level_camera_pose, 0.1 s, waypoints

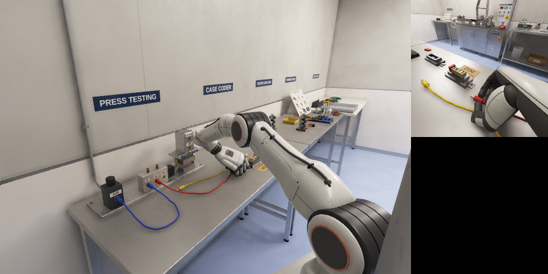R 167 530 1070, 20 86 46, 91 1 -41, 3, tips 25 48 155, 25 82 157, 9 62 105, -14 57 94, -31 55 85. Base. Camera 529, 0 30 95, 100 1 0
R542633517520586546591501459003t500500500i500500500m500500500r500500500l500500500 B500500500

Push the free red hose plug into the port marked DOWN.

R542633517521586546591501458000t500505498i501495498m500500499l501500499
